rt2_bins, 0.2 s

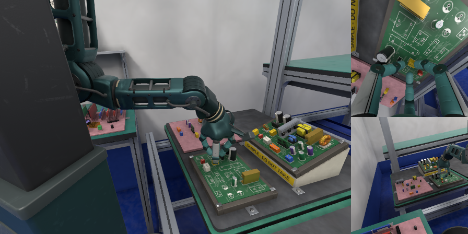R 237 -224 3, 16 3 -99, -63 77 -8, 24, tips 0 -20 152, 18 10 152, -18 10 152. Base. Camera -208 -304 334, 83 40 -40, 41 -91 -6

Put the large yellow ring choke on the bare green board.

0 147 137 142 124 129 144 213 128 128 128 128 128 128 128 128 128 128 128 128
